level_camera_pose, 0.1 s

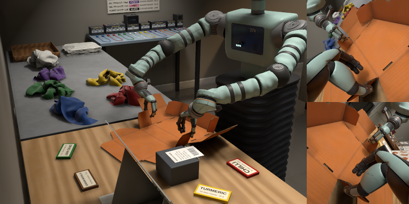R -24 625 1433, -1 100 -7, 62 -5 -79, 32, tips 13 9 104, 17 53 106, 4 55 105. L 122 624 1248, -7 100 1, 62 5 -78, 36, tips 13 -7 104, 18 -56 106, 4 -56 105. Base. Camera 686, -1 37 93, 100 2 0
R494656608499600493562495421032t500500500i500500500m500500500 L530656562493600501562505422036t500500500i500500500m500500500 B500500500

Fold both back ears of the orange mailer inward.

R495656607498600493562496421027i500494500m500495500 L529655564494600501562504422031t500499500i500506500m500505500
